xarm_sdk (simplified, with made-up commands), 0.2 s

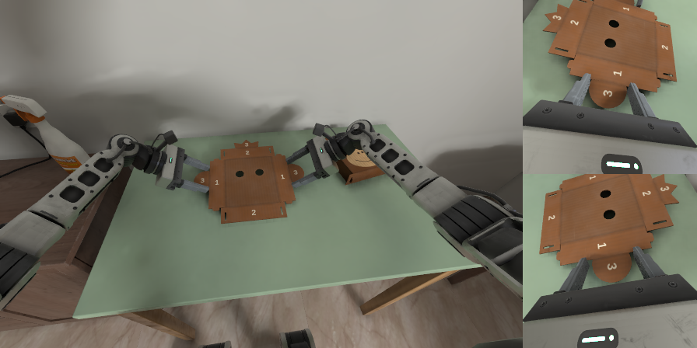R 540 -160 25, 9 76 -65, 99 0 14, 80. L 542 104 32, 7 -77 -64, -99 1 -12, 67. Base. Head -7 47. Camera 119 -10 487, 67 -8 -73, -12 -99 0
right.set_servo_cartesian([540.1, -160.4, 25.1, 167.9, -48.5, 98.9])
right.set_gripper_position(618)
left.set_servo_cartesian([542.2, 103.7, 31.7, -169.5, -49.7, -98.4])
left.set_gripper_position(516)
base.move(0.0, 0.0, 0.0)
head.move(-7.2, 47.3)

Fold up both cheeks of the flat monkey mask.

right.set_servo_cartesian([540.2, -159.5, 24.0, 167.3, -49.1, 99.1])
left.set_servo_cartesian([542.5, 104.3, 32.1, -169.5, -49.7, -98.4])
left.set_gripper_position(497)
